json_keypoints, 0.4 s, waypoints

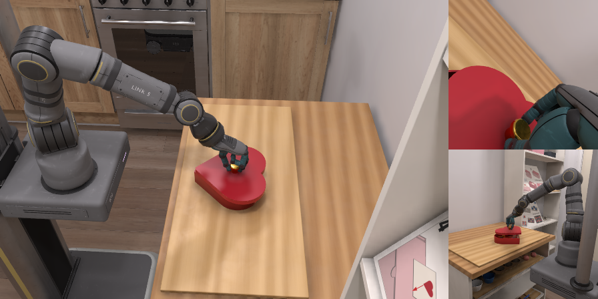R 506 -24 94, 0 0 -100, 100 -7 0, 6, tips 13 27 104, 13 54 105, 6 38 53. Base. Camera 527 -765 860, -4 72 -69, 100 6 0
{"arm": {"points": [506.2, -23.8, 213.7, 493.4, -23.3, 93.7, 519.4, -25.0, 93.8], "thumb": [13.2, 26.9, 103.8], "index": [12.8, 53.7, 104.6], "middle": [5.6, 37.5, 52.9]}, "base": [0.0, 0.0, 0.000]}

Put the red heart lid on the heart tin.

{"arm": {"points": [497.3, -1.1, 209.8, 487.2, -0.4, 89.8, 507.2, -1.7, 89.8], "thumb": [13.2, 36.1, 101.8], "index": [14.2, 43.9, 101.7], "middle": [5.6, 37.6, 52.9]}, "base": [-0.1, 0.0, 0.000]}
